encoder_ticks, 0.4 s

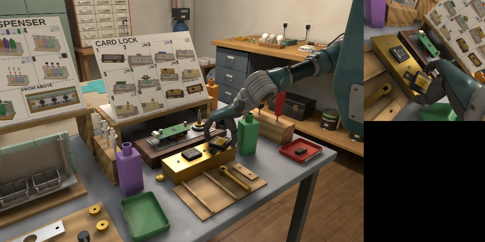R joints 69 36 -100 113 30 -59 69, 476 11 869, -1 1 -100, 90 44 -1, 72, tips 15 4 124, 24 90 125, 6 90 125, -10 40 66, -22 39 59. Torso joints 753. Camera -85 472 1288, 78 -44 -44, -50 -87 -1
2829,2463,912,3338,2389,1380,2830,72,15,4,124,24,90,125,6,90,125,-10,40,66,-22,39,59,753

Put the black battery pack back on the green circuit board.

2828,2462,912,3336,2387,1381,2830,54,15,16,124,24,79,125,6,79,125,-10,40,66,-21,39,59,753
